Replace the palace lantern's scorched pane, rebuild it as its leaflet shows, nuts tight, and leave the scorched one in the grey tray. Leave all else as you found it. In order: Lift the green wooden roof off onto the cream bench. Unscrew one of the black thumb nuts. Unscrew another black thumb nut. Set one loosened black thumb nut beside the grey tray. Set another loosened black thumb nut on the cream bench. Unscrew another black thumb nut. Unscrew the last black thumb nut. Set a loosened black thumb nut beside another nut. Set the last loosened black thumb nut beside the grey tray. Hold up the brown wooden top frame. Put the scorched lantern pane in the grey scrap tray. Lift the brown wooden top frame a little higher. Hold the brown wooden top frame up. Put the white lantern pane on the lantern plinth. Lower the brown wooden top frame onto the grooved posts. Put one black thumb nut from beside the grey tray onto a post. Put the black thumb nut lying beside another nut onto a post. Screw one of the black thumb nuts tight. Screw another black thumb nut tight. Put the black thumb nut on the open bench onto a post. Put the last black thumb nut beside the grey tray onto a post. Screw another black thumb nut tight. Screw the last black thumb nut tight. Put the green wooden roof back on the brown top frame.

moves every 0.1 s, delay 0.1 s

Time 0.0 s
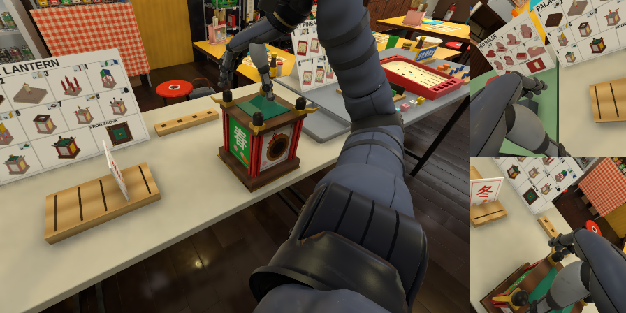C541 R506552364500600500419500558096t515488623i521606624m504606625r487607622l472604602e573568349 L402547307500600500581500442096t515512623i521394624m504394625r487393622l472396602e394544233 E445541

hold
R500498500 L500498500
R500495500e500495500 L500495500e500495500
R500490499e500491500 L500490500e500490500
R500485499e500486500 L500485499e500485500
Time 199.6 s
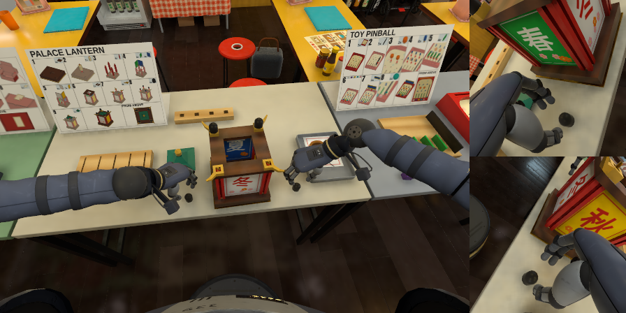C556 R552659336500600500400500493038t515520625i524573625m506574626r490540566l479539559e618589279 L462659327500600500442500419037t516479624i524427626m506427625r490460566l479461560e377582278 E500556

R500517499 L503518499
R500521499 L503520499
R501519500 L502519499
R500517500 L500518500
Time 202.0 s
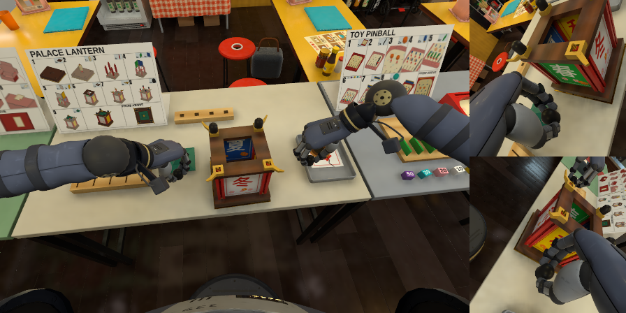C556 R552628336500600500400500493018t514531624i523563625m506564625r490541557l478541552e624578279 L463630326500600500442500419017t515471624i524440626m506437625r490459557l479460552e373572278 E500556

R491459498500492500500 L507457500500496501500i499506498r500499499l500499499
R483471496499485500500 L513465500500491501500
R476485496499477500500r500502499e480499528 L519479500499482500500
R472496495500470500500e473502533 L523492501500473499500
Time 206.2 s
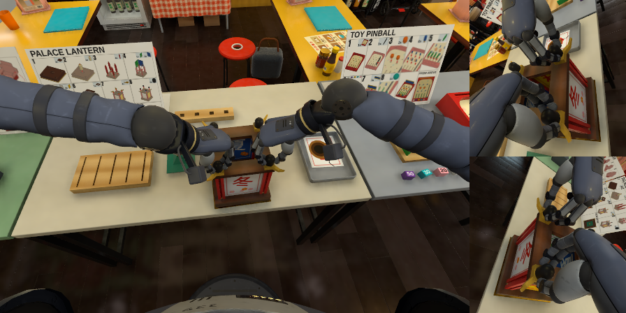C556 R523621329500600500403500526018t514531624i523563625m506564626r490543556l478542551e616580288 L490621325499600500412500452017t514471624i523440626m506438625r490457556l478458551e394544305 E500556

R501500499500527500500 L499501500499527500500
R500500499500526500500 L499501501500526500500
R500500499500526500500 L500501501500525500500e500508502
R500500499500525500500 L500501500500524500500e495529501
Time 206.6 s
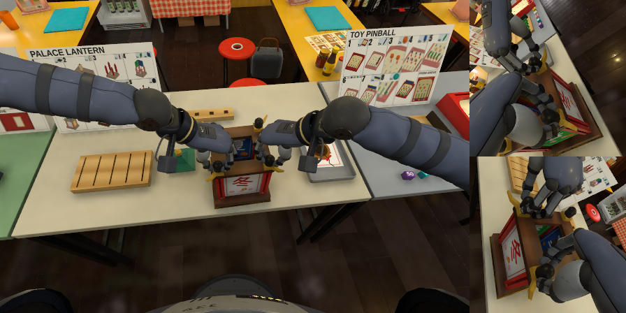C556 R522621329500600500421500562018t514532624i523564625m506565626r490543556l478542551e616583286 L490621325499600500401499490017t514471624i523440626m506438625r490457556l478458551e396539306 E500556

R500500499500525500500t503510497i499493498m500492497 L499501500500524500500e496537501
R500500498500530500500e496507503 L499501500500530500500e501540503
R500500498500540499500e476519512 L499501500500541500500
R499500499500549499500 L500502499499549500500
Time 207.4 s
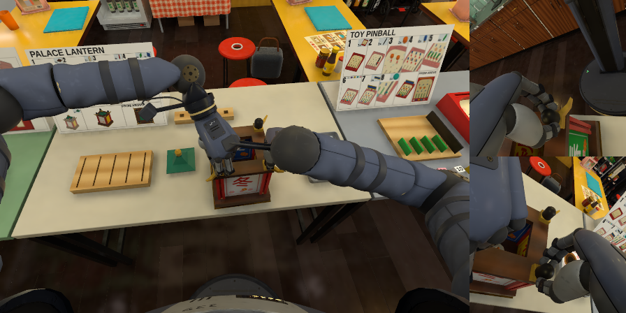C556 R522621329499600500520500598019t515531624i523564625m506564626r490543556l478542551e593599295 L489621324501600500446501584018t515471624i524439626m506437625r490457556l478458551e409559314 E500556

R500500498500472499500t500498500i500503500m500503500e528484493 L499501499500472501500t500503500i499497500m500497500e479496490
R500500499499453499500t500497500i500504500m500504500 L499501499500453501500t500503500i499496500m500496500
R500499499499447500500t500493500i500506500m500506500r500499501l500499501 L500500500500447500500t500506500i500491500m500494500r500501501l500501501e464487479
R500499499500450501500t500492500i500508500m500506500r500499502 L500499500500449499500t500506500i500489500m500492500r500501502e472479482
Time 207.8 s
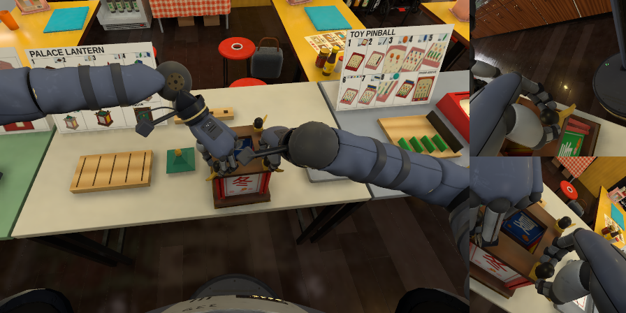C556 R522621329501600499471501596025t515528624i524568625m506568626r490543556l478542551e604593292 L489621325499600500413499549024t514474625i523436626m506434626r490457556l478458551e401558310 E500556

R500499500501459501500t500493500i500504500r500498506l501498505 L500499500500458499500m500494500r500501505l500501504
R500500501500466501500r500499504l500499503e516480495 L500499499500466499500t501502500i500496500r500501504l501501503e490478492
R501500501500469501500r500498507l501498506 L500499499500470500500r500501507l501501506
R501499501500469501500 L500499499500470500500e492505494
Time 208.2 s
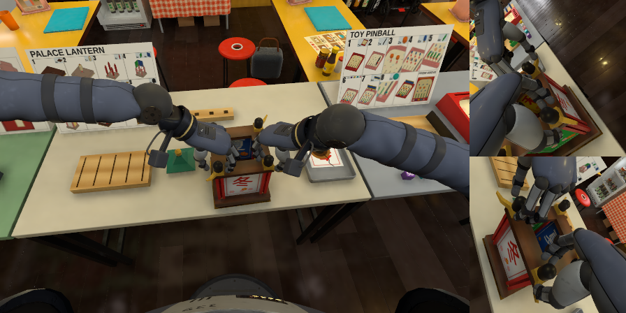C556 R522621328501600500422501562038t515521624i524573625m506573626r490541561l478540555e615583287 L489621325499600500400499490038t515479625i523427626m506427626r490459560l478460554e393549305 E500556

R500499501500468501500r500499504l501499504e502495502 L501500499500468500500r500501505l500501504e490529493
R499499501500468501500r500500502e497492508 L500500500500467500500r500500502l500500502e494537494
R499500500500465500500 L499500501501464500500
R500500500500459500500 L500500501501458500500
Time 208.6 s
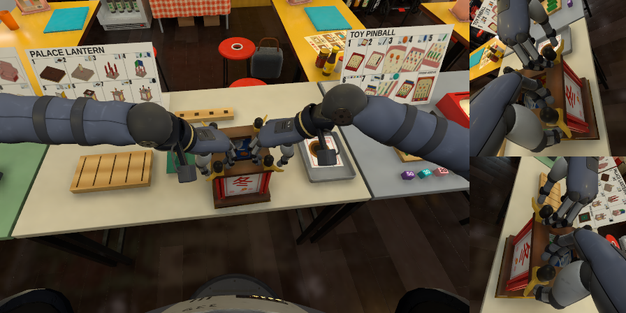C556 R522621329500600500402500517038t515521624i524573625m506573626r490540566l479539559e616579289 L489621324499600499417499444038t515479625i523427626m506427626r490460566l478461559e390557302 E500556

R501501500499454500500 L501499501501454500500
R501500501500450500500 L502500501500450500500
R500500500500447500500t500503500i500497500m500497500 L501501501500447500500t500499500i500502500m500501500e547522524
R500500500500445500500t501504499i500499500m500497499 L500501500500445501500t500494499i500504499m500503499e554517525
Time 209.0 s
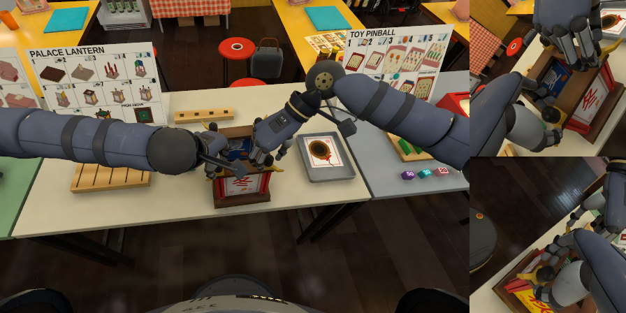C556 R522621329500600501415500448038t515521624i524573625m506573626r490540566l479539559e607579298 L489621325501600499475499403038t515479625i523427626m506427626r490460566l479461559e399568307 E500556

R500500500500449499500t500503500i500498500m500496500 L500500500500449501500t500496500i500505500m500504500e553503523
R500499501500469499500t500510500i500490500m500489500 L501499500500469501500t500489500i500512500m500511500e534490516
R500499502t500510500i500489500m500489500 L500498501500490502500t500497500i500503500m500503500
R501500501t500506500i500490500m500494500 L500499500t500494499i500503499m500503499e504493503
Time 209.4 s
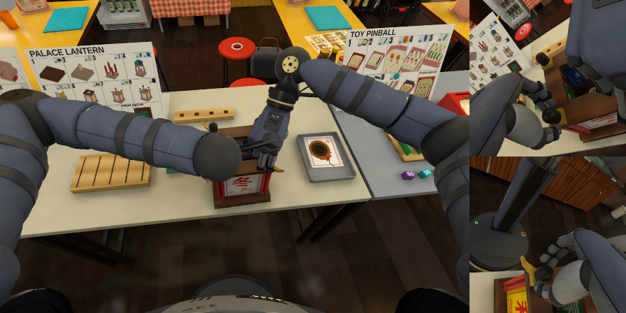C556 R522620329499600500458500409021t515528625i524564625m506563626r490540566l479539559e592577308 L489620325501600500533500406021t515472625i524436626m506435626r490460566l479461559e418569316 E500556

Rt500498500m500499499 Lt501490497i499505498m500504498r500500497l500500498e501494502
Rt500505498i500499499m500496498 L500500500500501500500l501500497
R500500500500505500500t501511497i499498499m500494498r500500497l500501498 L500500500500505500500t500495499i500505499m500503499r500500497
R500500500500524500500i499499499l501500497 L500500500500524500500t500494499r500500497l501499498
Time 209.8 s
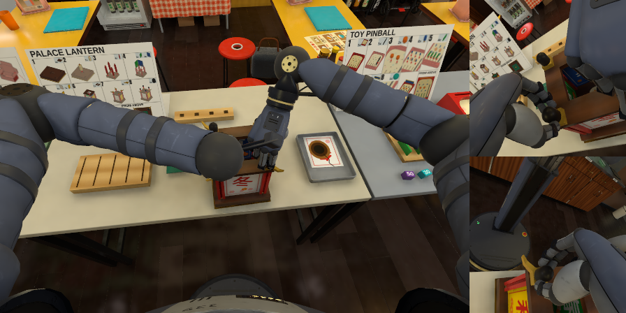C556 R522621329500600500455500411019t515528624i524562625m507563626r490540565l479539559e593578308 L489621325500600500530500405018t515469624i523436625m506436624r490460563l479461557e418567316 E500556

R500500499500544500500i499497499r500500497l501500497 L500500500500544500500t500493499r500500497l500500498
R500500499500552500500m499494498r500500497l501500498 L500499499500552500500t500491498i499504499m500502500l500500498e450477480
R500500499500553500500t501511497i500496499m499493497r500500497l500500498 L500500499500554500500t501490497i499505498m500503499r500500497l500500498
R501500500500552500500t502513497m499492497r500500497l500500498e534496472 L500500499500553500500t501489497i499506498m500504499l500499498
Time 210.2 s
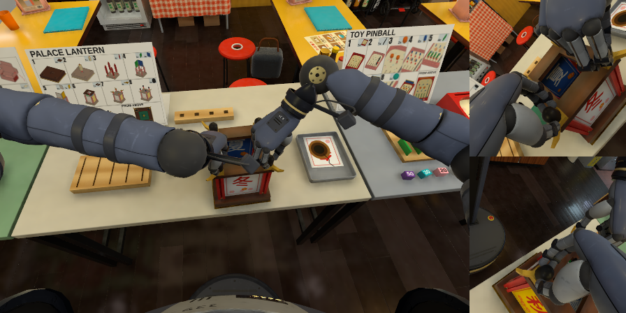C556 R522621329501600500407501463019t515529624i524562625m506563626r490540561l479539555e607579298 L490621325499600500459499409018t515469624i524436625m506436625r490460560l479460554e399559309 E500556

R501500500500550501500i499496499r500500497l500500498 L499500499500550500500r500499497l500499498
R500500500501544501500l500501498 L500500500500543499500l500499498
R500499499501536501500r500501497l500501498 L500499500499536499500t500490497
R500500499500532501500t501513496l500501498e505506490 L500499500499532499500r499499499l500499499e501477501
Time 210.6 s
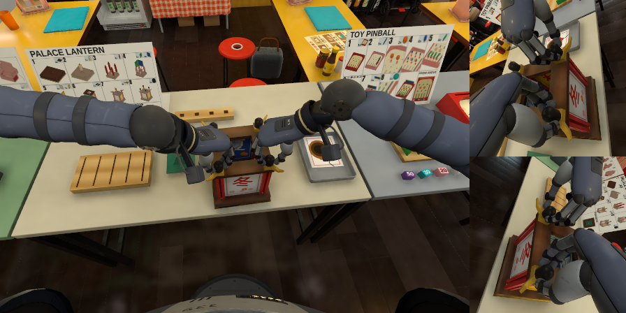C556 R522621329500600500404500528018t515530624i523562625m506563626r491540558l479540553e616578289 L489621325499600500411499454017t516468624i524436625m506436625r491459557l478459552e392550304 E500556

R500500500500531500500t500511497m500493497 L500500500500530499500
R500500500500530500500t500512497r499501499l500501499 L500499500501530499500
R500500500500530500500m500492497 L500499500500530500500t500492498r500499499e503517503
R500500500500530500500t500508498i500497499m500494498r499501499l500501499 L500500500500530500500t500494498i499505499m500503499e502533502
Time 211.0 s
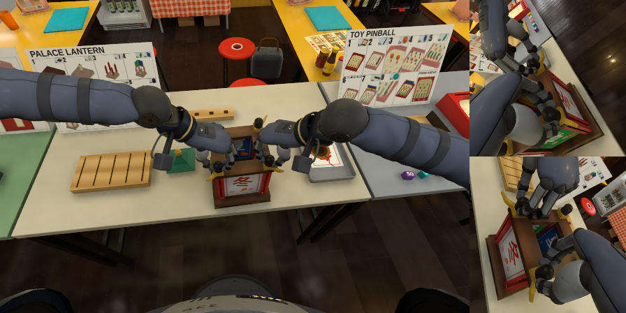C556 R522620329500600500427500568018t515530624i523562625m506563626r490541557l478541551e616582287 L489620325499600500400499498017t515469624i524436625m506436625r490458556l478458551e393548305 E500556

R500500500500536499500t501509498i500496499m500493498r500502499 L500500500500537500500r500499499e508541505
R500500499500545499500 L500500500500546500500e521536512
R500500499500551500500m500493497 L500500500500551500500t500492498
R500500500500553500500t501510497m500492496 L501500499500553500500t500491498i499505499
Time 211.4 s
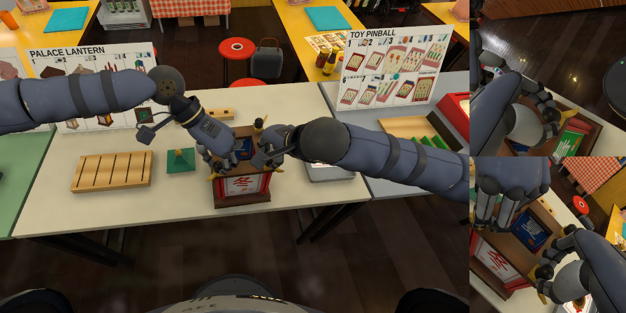C556 R522621329500600500484500599018t515530624i524562625m506563626r490543556l478542551e605591293 L489621325500600500420500560018t515469624i524436625m506437625r490457556l478458551e401563310 E500556

R500500499500540499500t501511496i499495498m500491496 L501499499500540500500t500489497i499506498m500504498
R500500498500518499500t500512496 L500499499500518501500
R500499498m499492497 Lt501488496i499507498m500504498
Rt500509498i499497499m499494498 Lt500492498i500505499m500503499
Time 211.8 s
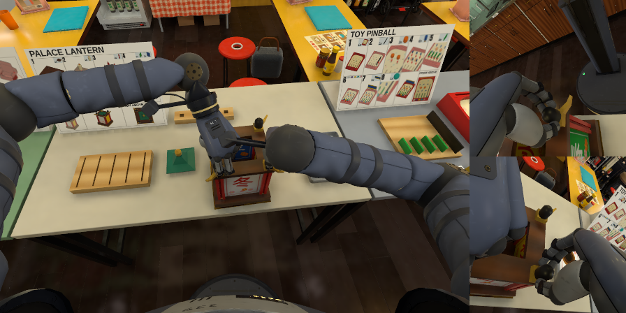C556 R522621329500600500520500598018t515530624i524562625m507563626r490543556l478542551e594596297 L490621325500600500446500584017t515469624i523437625m506437624r490457556l478458551e410564314 E500556

hold
Rt500504499i500498500m500497499 Lt500496500i500502500m500501500
R500499499500501500500t500500499i500499500m501500500 L500499499500501500500t500499500i499500500m500500499
R500499499500487500500t500498500i500501500m501501500 L500500499500487500500t500501500i499498500m500498500e488495495
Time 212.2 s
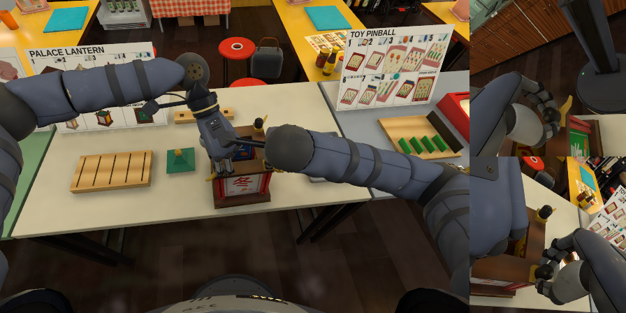C556 R522621329500600500521500598020t515529624i524563625m507564626r490543556l478542551e594596297 L490621325500600500447500585019t515470625i524436626m506436625r490457556l478458551e410564314 E500556

R500500499499464500500t500497500i500503500m500503500 L500500499500464500500t500502500i500497500m500497500
R500500499499449500500t500496500i500504500m500504500 L499500499500450500500t500504499i500496499m500496500
R500500499500445500500t500493500i500508500m500509500r500498502l500499502e545470478 L499499499501446500500t501508500i500493500m500493501r500501502l500501502e463489478
R500499499501450501500i500507500m500507499r500499504l500499503 L500499500501450499500r500501504l501502503e471479482
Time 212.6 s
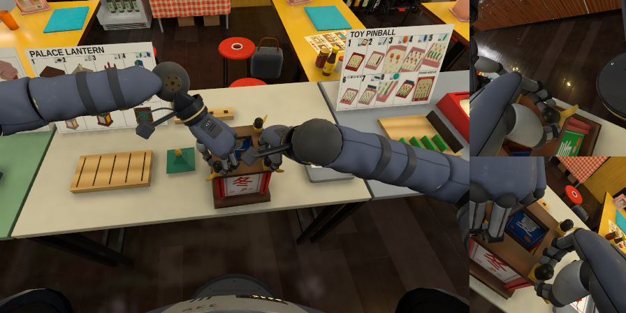C556 R522621329501600500455501589029t515524624i524567625m507568626r490543556l478541551e610587290 L489621325498600500406498533028t515474624i523432625m506432625r490458556l478458551e396561307 E500556

R500499500500458502500r500498507l501498506e523475490 L500499500500458499500t500505500r500503505l501502506
R501500501499463501500l500500504 L500500499500463499500r500501506l500501504
R501499501500464501500r500500504l500500502 L501500499500465499500m500499500l500500503e492507492
R500499501500464502500r500500502l500500502 L500500499500465499500r500500504l500500502
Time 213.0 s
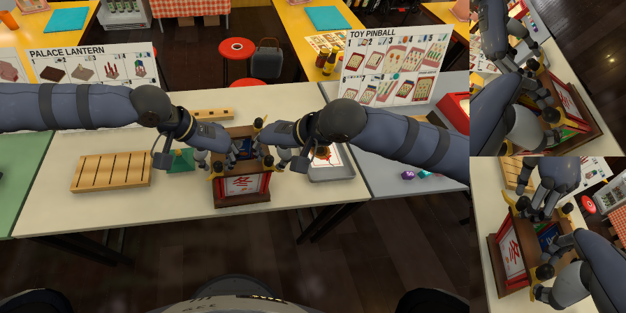C556 R522621329501600500412501548037t515521624i524572625m507573625r490541563l478540556e617578288 L489621325499600500403499474036t515479624i523428625m506428625r490460563l478460557e390557302 E500556

R499499501500464501500i499501500r500500502 L499500500500464500500r500500502
R499500500500461500500r500500502 L500500501500461500500r500500502l500500502
R500500500500457500500r500500502l500500502 L501500501500456500500
R501500501500453500500r500499501 L501499501501452500500r500500501
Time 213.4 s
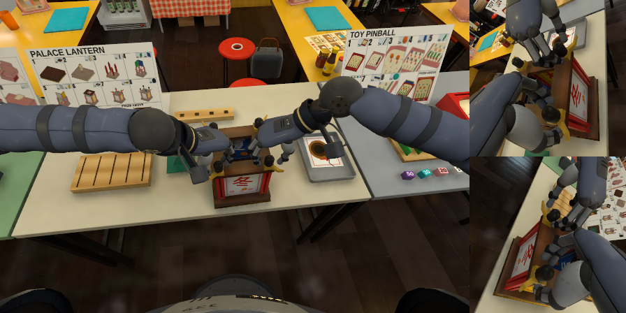C556 R522621329501600500400501499038t515520624i523573625m507573625r490541565l478540558e615577292 L489621325500600499429499430037t515479624i523428625m506427625r490460565l478460559e390562302 E500556

R501500501500449500500r500499501 L502500501501449500500l501501501e539520523
R500500500499446500500l501499501 L501500500500446500500
R500500500499445500500t500504500i500498500m499498500r500500499l501499500 L500500500499445501500t500496500i500503500m500503500l501500500e555516524
R499500500500452500500i500495500m499495500r499500500 L500500500500452501500i500505500m500505500e550500522
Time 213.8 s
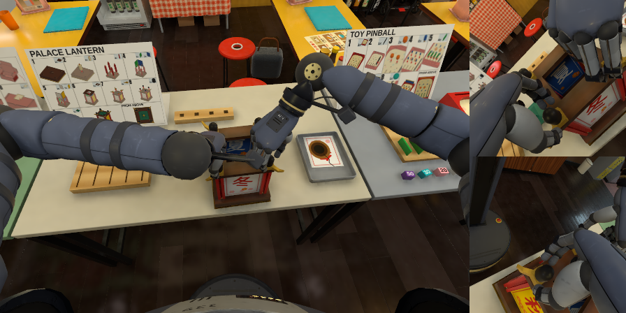C556 R522621329499600500438499421037t515521624i523573625m507573625r490540566l479539560e597577306 L489621325502600499510499401036t515479624i523428625m506428625r490460566l479461560e411573312 E500556

R499500500500474499500t500511500i500488500m500489500r499500500 L500500499500473502500t500489500i500512500m500512500e530491514
R501501499500493499500t500510500i500488500m500489500r500500501 L501500499t500490501m500511500e512490507
Rt500509500i500495500m500495500 Li500506500m500506500e503494503
Rt500499500i500498500 L500500499500501501500t500500499i500502499m500500499
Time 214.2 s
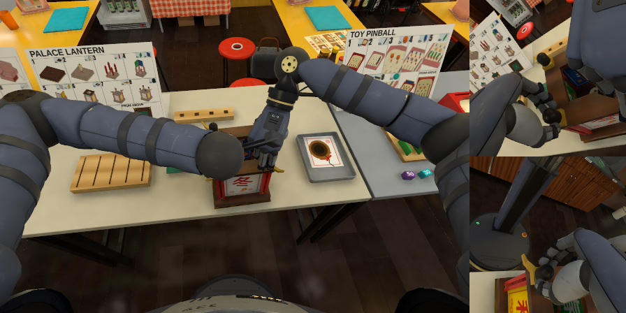C556 R522621329500600500458500409020t515528625i523562626m506563626r490540566l479539559e592577309 L490620325500600500533500406019t515471625i524437626m506437626r490460566l479461559e419570316 E500556

Rt501504499i500498499m500498499r500500499 Lt501495497i499504498m500502498r500500499l500500499
R500500500500508500500t501509497i500495498m500495498r500500497l500501498 L500501500500508500500t501490496i499507497m500505497r500500497l500500497
R500500500500528500500t501513497i499494498m500494498l501500497 L500500500500529500500t501488497
R500500500501546500500t501512497r500500497e535501477 L500500499500546500500t501488497i499507498m500505498r500500497e456479486
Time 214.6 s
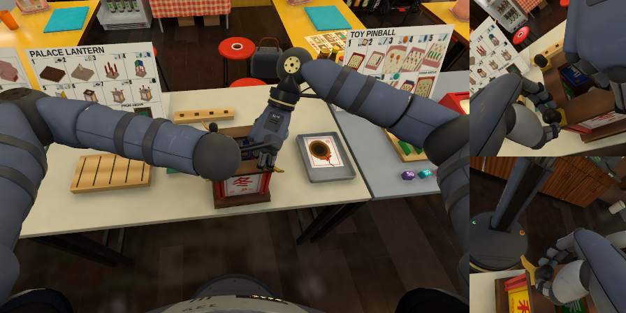C556 R522621329500600500448500414018t515529624i524562625m506563625r490540565l479539558e593577308 L490621325500600500522500402018t515471624i524438625m506438625r490460564l479460558e418569316 E500556

R500500499501553500500t502512497i499494499m500493498r500500497l501501498 L500499499500553500500r500500497l501500498
R500500499500554500500r500500497l501500498 L500499499500554500500l501499498
R501500500500552500500r500500497l500500498 L499500499500552500500r500500497l501499498e461480477
R501500500500549501500i499494498r500500497l500500498 L499500499500549499500r500500497l500500498
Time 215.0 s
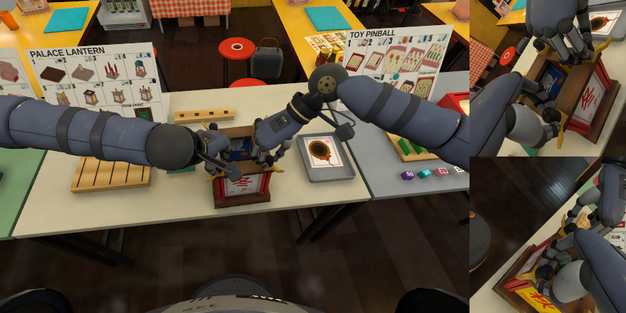C556 R522621329501600500401501486017t514530624i524561626m507563625r490540561l479539555e612577294 L490621325499600500438499421018t516470624i524437625m506438625r490460561l479460555e395558306 E500556

R500500500500542501500 L499499499499542499500
R500500499500535501500t503512497r500501497l500501498e507499491 L500500499499535499500r500499497l500500498e495477496
R500500500501533500500 L500500500500532499500
R500500499501532500500e501508494 L499499500500531499500
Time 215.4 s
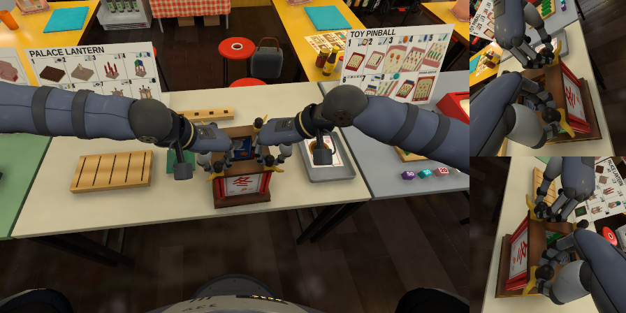C556 R522620329500600500409500542017t515530624i524561625m507562625r490540558l479540552e617576289 L489620325499600500405499468018t516470624i524437625m506438625r490459557l479460552e391548304 E500556

R500500499500531500500r499501499l500501499 L499499500500531500500t500490497r499499499l500499499
R500500499500531500500 L501500500500531500500e504518505
R500500500500533500500 L500500500500533500500e505534504
R500500500500540500500m499493497r500502499l500501499 L499500500500541500500r500498499l500499499e513536508
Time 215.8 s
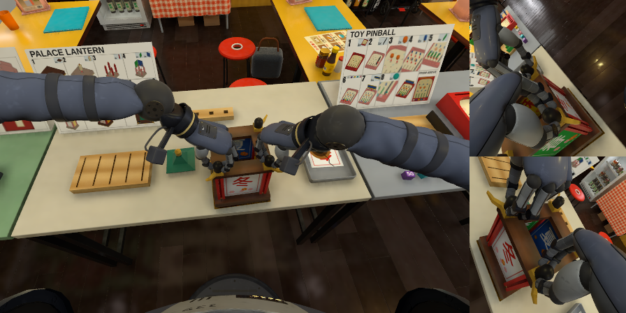C556 R522621329500600500440500580017t515530624i524561625m507562626r490541557l478541552e615582289 L489621325500600500401500515018t516470624i524438625m506438625r490458556l478459552e394555305 E500556

R500500499500548499500 L500500500500548500500
R500500499500552499500 L501500500500552500500
R500500500500550500500t502509498i499495499m500495498 L501500500500550500500t500492498i499505499m500503499
R500499499500532500500t500503499i500498499m500498499 L500499500500532500500t500497500i500502500m500501500
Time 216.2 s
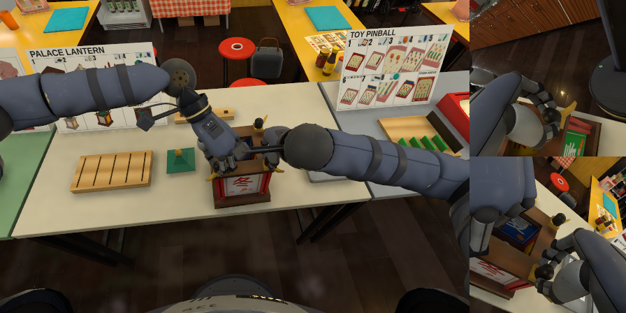C556 R522621329499600500502500600017t515530624i524561625m506562625r490543556l478542551e603590294 L490621325501600500432501573018t516470624i524438625m506438625r490457556l478458551e403562311 E500556

R500499499500509499500t500499500i500501500m500501500r500499500 L500499499500509501500t500501500i500499500m500499500r500501500
R500500499499480498500t500498500i500502500m500503500 L500500499501480501500t500502500i500498500m500498500e484494493
R500500499499456499500t500497500i500504500m500504500 L500500499501456501500t500503500i500497500m500496500
R500500498500447500500t500496500i500505500m500505500e547472478 L499499499500448500500t500504500i500496500m500496500
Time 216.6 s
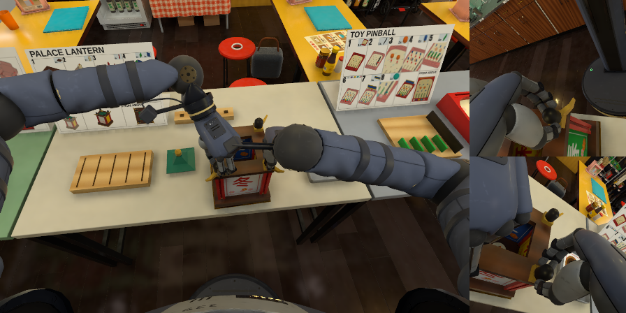C556 R522621329500600500487501599023t516527624i524564626m506565625r490542556l478542551e604590294 L490621325499600500422500562023t516473624i524435626m506435625r490458556l478458551e403562310 E500556

R500499499500448500500t499492500i500510500m500508500r500498503l500500503 L500499500500448500500t500506500i500492500m500492500r500501502l500500503e467485480
R500499500500454501500t500494500i499508500r500499506l501498505 L500500501501454500500r500502506l500501504e476479485
R500499500500461502500t500497500r500499505l501498506e519478491 L500500500501461499500l501502506
R500500500500465501500l500499503 L500499499500465499500l501502503
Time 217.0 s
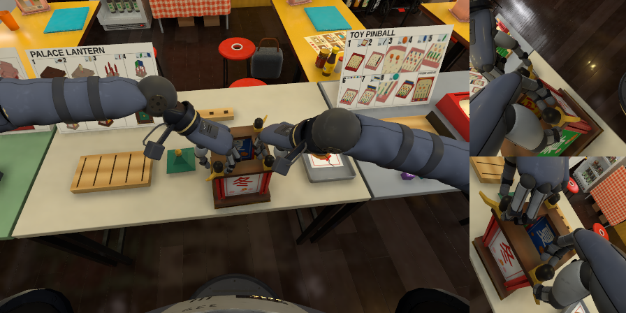C556 R522621329501600500427501568038t515521624i524573626m506573625r490540561l479540555e616579289 L489621325499600500400499497036t515478624i524428626m506428625r490460561l478459555e392555304 E500556

R500499501500465501500r500500502l500500502 L500499499500466499500r500500502l500501502e490504492
R500499501499465501500r500500502l500500502 L499500499500465499500r500500502l500500502
R500499501500465501500r500500502 L500500499500465500500r500500502
R500500501500462501500r500500502 L500500500500462500500r500500502
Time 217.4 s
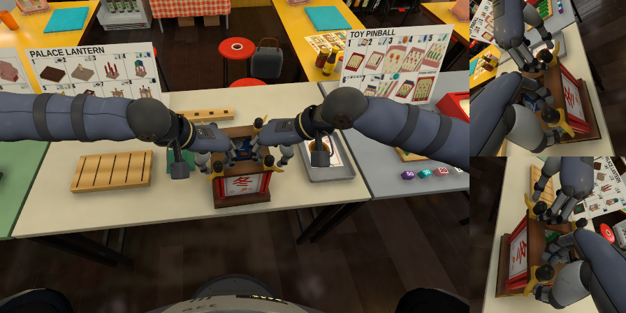C556 R522621329500600500402500521038t515521624i524574626m506573625r490540563l478540558e617575290 L489621325499600499415499447037t515479624i524427626m506427625r490460563l478460558e390558302 E500556

R500500500500456500500r500500502 L501500501501456500500r500500502l500500501
R500500500500452500500r500500502l500499501 L501499501501452500500r500500502
R500500501500449500500 L501500501500449500500e540522522
R500500501500446500500t500502500i500499500m500499500l501499501 L501500501500446500500i500502500l501501501
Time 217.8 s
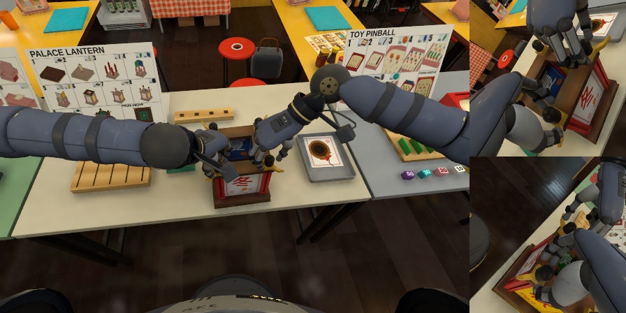C556 R522621329500600500413500451038t515521624i524574626m506573625r490540566l478539559e606576300 L489621325501600499471500404037t515479624i524427626m506427625r490460566l478460559e401568308 E500556

R500500500500445500500t500506499i500497499m500497499r500500499l501500500 L501501500500445501500t500495499i500504499m500502499r500500499l501501500e555514525
R500500500500454499500t500506500i500494500m500494500r500500501 L500501499500454501500t500495500i500507500m500505500r500500501l501501501e549496522
R500500500500476499500t500511500i500488500m500488500 L500500499500476502500t500489500i500512500m500511500e528489513
Ri500489500r500500501 Lm500511501r500500501e511491505
